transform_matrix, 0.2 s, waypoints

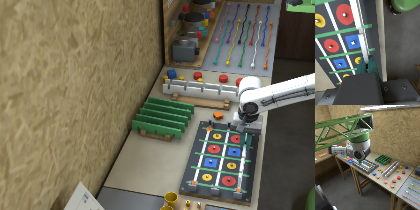R 538 374 86, 0 4 -100, -100 -2 0, 9. Base. Camera 474 1520 1081, 25 -77 -59, -96 -28 -4
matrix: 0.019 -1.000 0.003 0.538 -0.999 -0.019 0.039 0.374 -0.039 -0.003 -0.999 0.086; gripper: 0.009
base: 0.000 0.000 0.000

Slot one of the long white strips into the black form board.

matrix: 0.019 -1.000 0.002 0.538 -0.999 -0.019 0.048 0.374 -0.048 -0.003 -0.999 0.077; gripper: 0.000
